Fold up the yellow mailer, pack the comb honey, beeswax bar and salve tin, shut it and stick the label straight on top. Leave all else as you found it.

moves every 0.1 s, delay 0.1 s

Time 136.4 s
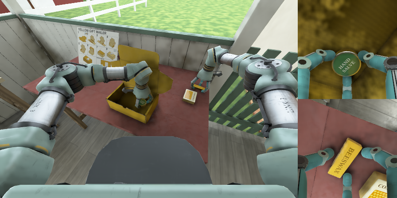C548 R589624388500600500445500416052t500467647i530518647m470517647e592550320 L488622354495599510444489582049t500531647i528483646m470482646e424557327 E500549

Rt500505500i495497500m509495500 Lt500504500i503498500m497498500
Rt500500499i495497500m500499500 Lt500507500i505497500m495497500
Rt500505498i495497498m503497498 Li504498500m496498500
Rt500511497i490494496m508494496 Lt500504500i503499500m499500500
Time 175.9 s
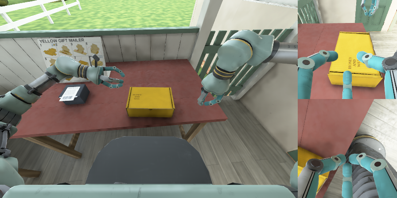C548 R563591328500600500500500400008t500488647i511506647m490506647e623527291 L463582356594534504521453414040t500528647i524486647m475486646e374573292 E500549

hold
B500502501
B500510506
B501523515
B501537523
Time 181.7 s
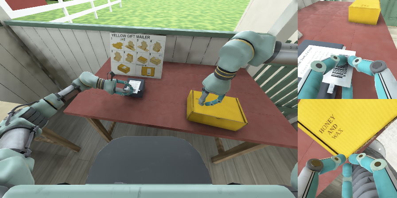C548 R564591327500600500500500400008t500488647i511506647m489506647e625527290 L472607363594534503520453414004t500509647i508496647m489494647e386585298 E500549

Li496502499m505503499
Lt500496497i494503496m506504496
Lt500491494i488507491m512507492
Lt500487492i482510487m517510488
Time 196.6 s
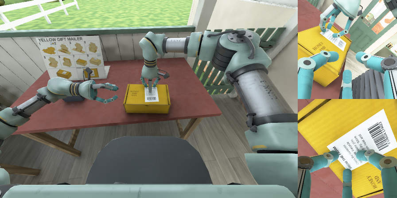C548 R501601365500600503413502451036t500474647i523513647m477513647e560533327 L457588342598518509520409464036t500526647i523487647m477487647e366581274 E500549

R505509475
R504506468e516496497
R504504465500504500500
R503503468500511501500i501500500
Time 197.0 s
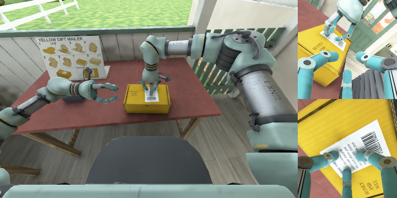C548 R502603359500600503416502446035t500474647i522513646m477512646e564533326 L457588342598518509520409464036t500526647i523487647m477487647e366581274 E500549

R503503475499524501500
R502503483499534501500m500501500
R501502489499542501500m500501500
R501502491499545501500i502501501m501501500
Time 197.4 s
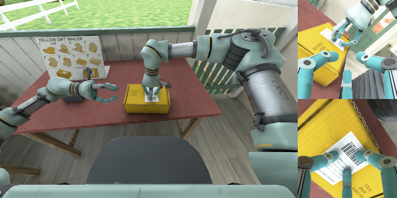C548 R502603351500600503406501465035t500474647i522512646m477513647e568532326 L457588342598518509520409464036t500526647i523487647m477487647e366581275 E500549

R501502492500546501500
R502501493500545501500
R502491494500535501500t500501500
R505480496500523501500
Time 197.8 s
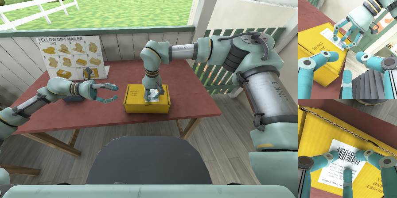C548 R503603348500600503401500513035t500474647i522512646m478514646e569534326 L457588342598518509520409464036t500526647i523487647m477487647e366581275 E500549

R521472496499510501500t500501500i500501500
R541471496499500500500t500499500
R558473495499494500500t500499500
R567475495499491500500
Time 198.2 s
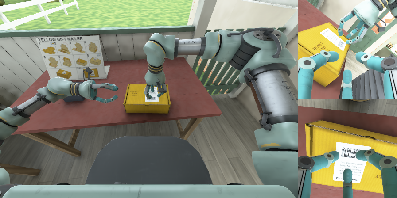C548 R508596347500600503405499532036t500475647i523513647m478514646e575530324 L457588342598518509520409464036t500526647i523487647m477487647e366581275 E500549

R570476495498490500500m499499500
R571477494498490500500
R571477494498490499500
R568478494499490499500
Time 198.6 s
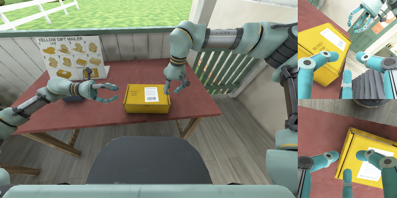C548 R530588346499600501402499521036t500474647i523513647m477513646e593525315 L457588342598518509520409464036t500526647i523487647m477487647e366581275 E500549

R549484496
R528492497
hold
hold
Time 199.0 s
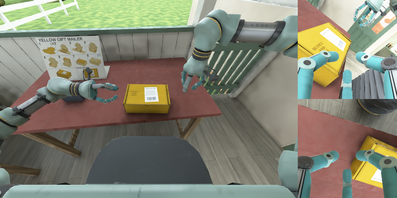C548 R547582345500600500401500513036t500474647i523513647m477513646e606522306 L457588342598518509520409464036t500526647i523487647m477487647e366581275 E500549

hold
R500500499500500500500
hold
hold
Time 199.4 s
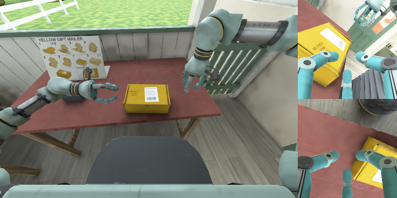C548 R548582344500600500401500513036t500474647i523513647m477513646e606522306 L457588342598518509520409464036t500526647i523487647m477487647e366581275 E500549

hold
hold
hold
hold
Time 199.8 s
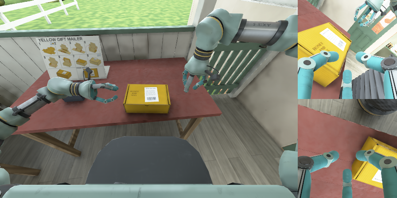C548 R548582344500600500401500513036t500474647i523513647m477513646e606522306 L457588342598518509520409464036t500526647i523487647m477487647e366581275 E500549

done
